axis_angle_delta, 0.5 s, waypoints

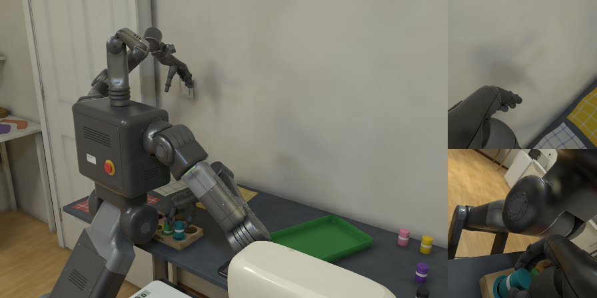R 101 -133 75, -13 14 -98, -76 62 19, 24, tips 16 26 124, 23 64 125, 6 67 125, -10 43 56, -22 42 51. L 418 202 445, 0 0 -100, -99 10 0, 96, tips 15 12 123, 21 -106 124, 4 -106 125, -13 -107 122, -28 -104 102. Base. Camera -760 -1121 831, 69 63 -35, 67 -74 0

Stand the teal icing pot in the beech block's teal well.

right position: -0.1 0.0 -1.1; gripper: 1.0; thumb: 0.0 1.5 -0.4; index: -0.1 -0.7 -0.2; middle: 0.0 -1.0 -0.4; ring: 0.0 -0.1 0.0; little: 0.0 0.0 0.0
left position: 0.0 0.0 0.0
